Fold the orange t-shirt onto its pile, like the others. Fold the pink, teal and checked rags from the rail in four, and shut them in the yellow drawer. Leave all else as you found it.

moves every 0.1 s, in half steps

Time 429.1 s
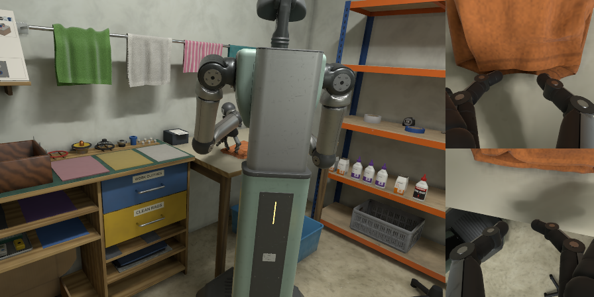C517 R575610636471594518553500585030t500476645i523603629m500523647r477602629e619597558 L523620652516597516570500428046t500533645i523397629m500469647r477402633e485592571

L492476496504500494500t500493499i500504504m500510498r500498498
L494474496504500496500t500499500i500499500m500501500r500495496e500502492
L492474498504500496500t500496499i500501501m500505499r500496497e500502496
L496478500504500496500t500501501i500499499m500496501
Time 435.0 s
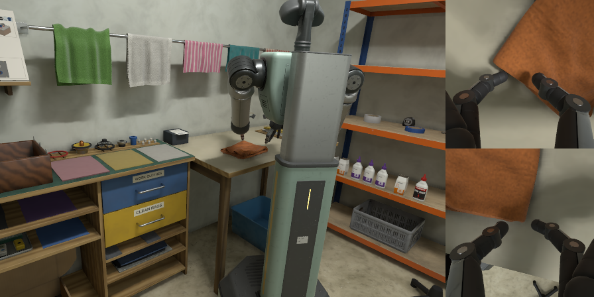C517 R576612677471595515548501588030t500476645i523603629m500523647r477602629e634595605 L541613699522598496488499401032t500526645i523397629m500476646r477397629e529577615

R486500508498504500500 L511498516500524500500
R488502508 L510500514498524500500
R490502508500504498500 L510500514500524500500t500499500
R493504507 L510502512500524500500
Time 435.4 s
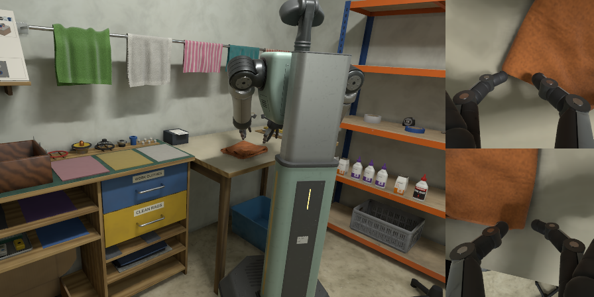C517 R574613679472595515550502587030t500476645i523603629m500523647r477602629e632594607 L543613702521597492472498404032t500526645i523397629m500476646r477397629e531572619

R493504505500504500500 L508502510500524500500
R493504505498504500500 L505502507500524498500
R493506503498504500500 L504504503500524498500
R496512501498502502500 L504506503498518502500
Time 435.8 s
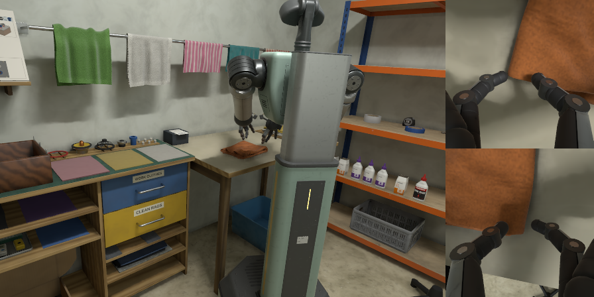C517 R572615680473595514553502585030t500476645i523603629m500523647r477602629e630594608 L545614704519597488453498412031t500525645i523397629m500476646r477397629e533568622

R500516498495502503500 L502512500495512503500
R502522498493502503500 L500520498493506503500
R500524498493500505500 L498522498493502505500
R498516498495500503500 L498514498
